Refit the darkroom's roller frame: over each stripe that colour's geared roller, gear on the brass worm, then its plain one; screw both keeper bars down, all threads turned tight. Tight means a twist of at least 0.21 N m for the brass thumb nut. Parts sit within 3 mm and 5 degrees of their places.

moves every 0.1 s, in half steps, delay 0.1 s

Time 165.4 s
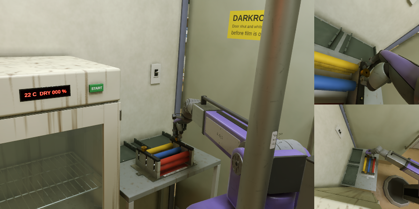C515 R531639582499600498478502598019t515530621i523564622m506565622r492529565l483531557e546587532

R503498500500614497500t502521492i499491497m500488495
R503498500499614496500i499490497
R504498499499614496500i498491498
R504496499500612497500t501522492i498490498
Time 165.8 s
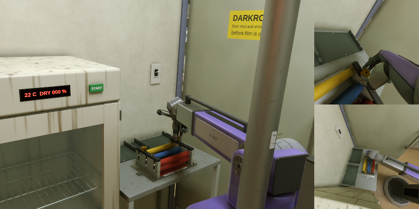C515 R531639583499600499552502585019t516530621i524563622m506565622r492529564l483531557e529587534

R504496499500612497500
R506498498499612498500
R505498497497614500500t500519493i499492498m499490497
R505498497497612500500t500517494i499494498m500492497
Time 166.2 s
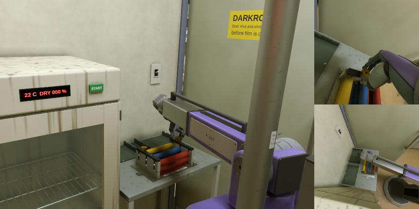C515 R531639583499600500599500516019t516530622i523563622m506564622r492529564l483531557e513587554

R505498497497606500500t500515495i499495499m500493498
R504498495497570500500t500514496i499496499
Rt500513496i499497500m499494498
R504498495498506501500t500512496i499498499
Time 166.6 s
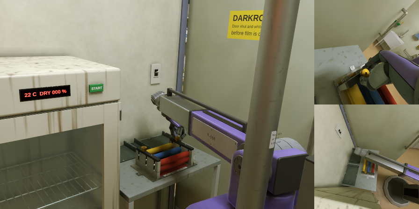C515 R531639583500600500591500460019t515529622i524563622m507564622r492529564l483531557e513587567

Rt500511496m500496498
R502498496t500510497i500499500m500497499
R502498499500500500500t500509497m500498499l500500501
Ri500499500
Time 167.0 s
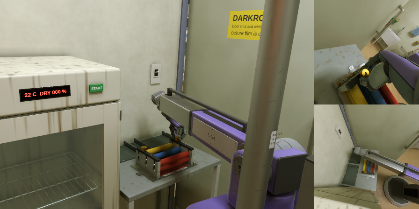C515 R531639583500600499590499457021t516528622i523563623m506564622r492529564l483531557e513588568

Rm500497499
hold
R502498499500500500500
hold
hold
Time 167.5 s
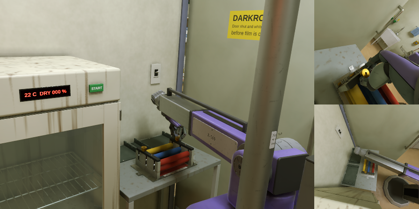C515 R531639583501600500590499456021t515529622i524564623m506565623r492528564l483531557e513588568

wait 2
R503498498500496503500t500504499i500499500m500498499r500500499
R504498495500490503500t500499500i500501500m500500501r500500501l501500500
R504498495500472503500m500501500r499500500l500500499
R500500497501450502500r500500499l499500500
